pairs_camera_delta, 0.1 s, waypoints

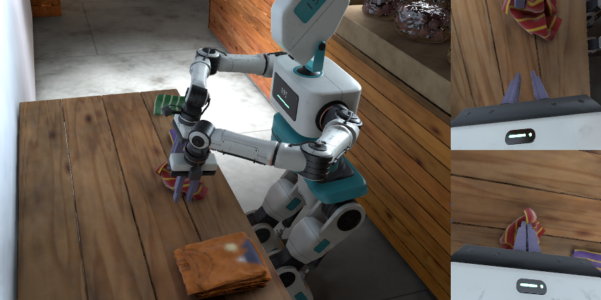R -178 50 1720, -35 84 42, -31 -52 79, 2. L -127 140 1554, -26 70 66, 93 0 36, 28. Base. Camera 1864, 6 -84 -53

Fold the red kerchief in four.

R: position x=-40 y=+23 z=-1 rotation rx=-0.8 ry=-0.8 rz=+1.1 grip=+3 | L: position x=+0 y=+0 z=+0 grip=+1 | base forward=+0 left=+0 turn_left=+0.0
